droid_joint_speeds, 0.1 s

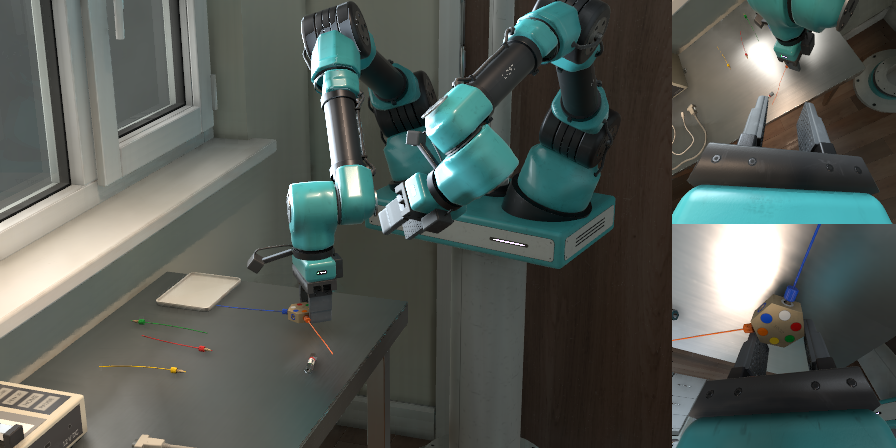R joints -23 62 83 -25 46 80, 692 20 814, -1 1 -100, -61 -79 0, 45. L joints 3 45 67 32 72 47, 723 211 1017, 1 -77 -64, -87 31 -38, 38. Camera 2128 1088 1611, -77 -55 -34, -57 82 -2

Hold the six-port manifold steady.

[0.05, -0.11, 0.04, 0.27, -0.16, -1.14, 0.63, 0.00, 0.00, 0.00, 0.00, 0.00, 0.00, 0.59]
